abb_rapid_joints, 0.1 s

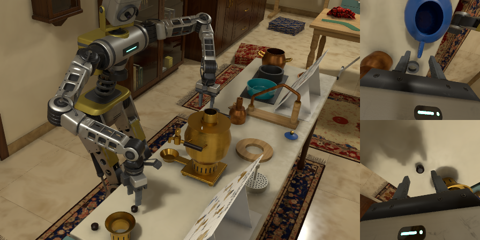R joints 62 68 -77 80 -98 76 -48, 441 -454 71, 0 0 -100, 87 -49 0, 55. L joints 100 58 -124 115 -96 65 -31, 378 258 94, -1 1 -100, -100 -2 1, 48. Torso joints 406. Base. Camera 1059 -1326 1056, -39 76 -52, 87 49 5
T_ROB_R: MoveAbsJ [62.4,68.2,-77.3,80.2,-97.9,75.7,-48.4], vmax, fine, tool0;
T_ROB_R: g_MoveTo 54.9;
T_ROB_L: MoveAbsJ [99.8,57.6,-124.0,115.1,-96.3,65.0,-31.4], vmax, fine, tool0;
T_ROB_L: g_MoveTo 47.9;
Set_torso [406.3];
Set_base [0.0,0.0,0.0];

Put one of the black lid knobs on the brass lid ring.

T_ROB_R: MoveAbsJ [61.9,68.1,-77.4,80.0,-97.9,74.9,-48.5], vmax, fine, tool0;
Set_base [-0.1,0.0,0.0];
